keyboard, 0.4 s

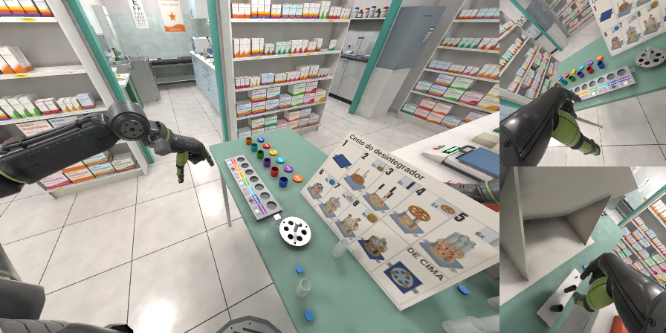R 564 463 309, 0 100 0, -70 0 72, 16, tips 15 25 124, 15 69 125, 6 44 74, -10 40 66, -21 39 60. L -165 350 385, 0 100 0, -72 0 -69, 65, tips 15 7 124, 15 -101 125, 6 -43 74, -10 -40 66, -21 -39 59. Base. Camera 552, 0 65 76, 100 0 0

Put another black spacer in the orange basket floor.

R> f15 w1 x1 L> x1
